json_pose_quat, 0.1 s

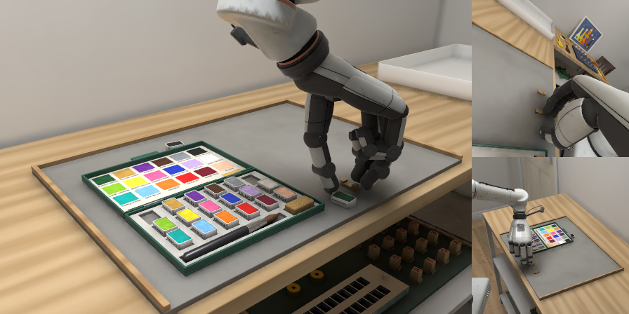R 384 191 40, -4 -5 -100, 16 -99 4, 30, tips 21 41 176, 34 92 178, 9 92 178, -14 57 94, -30 55 84. Base. Camera -175 458 339, 90 -17 -41, -19 -98 -1
{"arm": {"position": [0.384, 0.191, 0.040], "rotation": [0.022, 0.996, 0.079, -0.024], "gripper": 0.030, "thumb": [0.021, 0.041, 0.176], "index": [0.034, 0.092, 0.178], "middle": [0.009, 0.092, 0.178], "ring": [-0.014, 0.057, 0.094], "little": [-0.030, 0.055, 0.084]}, "base": [0.000, 0.000, 0.000]}

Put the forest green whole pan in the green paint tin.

{"arm": {"position": [0.365, 0.195, 0.049], "rotation": [0.018, 0.997, 0.079, -0.013], "thumb": [0.021, 0.041, 0.177], "middle": [0.009, 0.092, 0.177], "little": [-0.030, 0.056, 0.084]}}
